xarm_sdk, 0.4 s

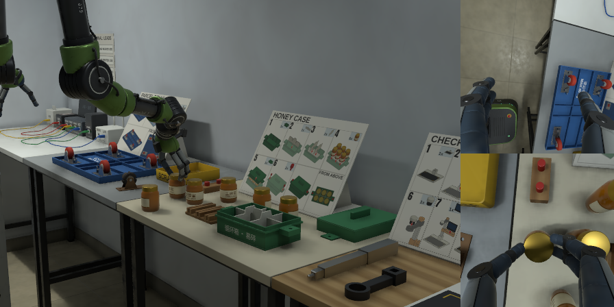R 519 -46 80, 34 3 -94, 11 -99 1, 38, tips 0 -27 144, 12 28 146, -12 28 146. L 302 691 248, 17 17 -97, 99 -2 17, 126, tips 0 75 145, 12 -74 147, -12 -74 147. Base. Camera -557 -1558 507, 64 74 -19, 76 -65 0
right.set_servo_cartesian([518.5, -45.9, 79.7, 179.6, -19.8, 6.2])
right.set_gripper_position(255)
right.move_thumb(0.0, -26.7, 144.3)
right.move_index(11.5, 28.1, 146.4)
right.move_middle(-11.5, 28.5, 146.5)
left.set_servo_cartesian([301.6, 691.2, 248.3, 170.2, -9.9, 90.6])
left.set_gripper_position(850)
left.move_thumb(0.0, 75.2, 145.4)
left.move_index(11.5, -74.1, 146.5)
left.move_middle(-11.5, -74.1, 146.5)
base.move(0.0, 0.0, 0.0)

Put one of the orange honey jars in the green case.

right.set_servo_cartesian([512.8, -74.0, 152.5, 179.7, -19.9, 6.2])
right.set_gripper_position(155)
right.move_thumb(0.0, 2.3, 131.9)
right.move_index(11.5, 2.1, 137.4)
right.move_middle(-11.5, 2.5, 137.5)
left.set_servo_cartesian([301.4, 691.3, 248.3, 170.1, -10.0, 90.6])
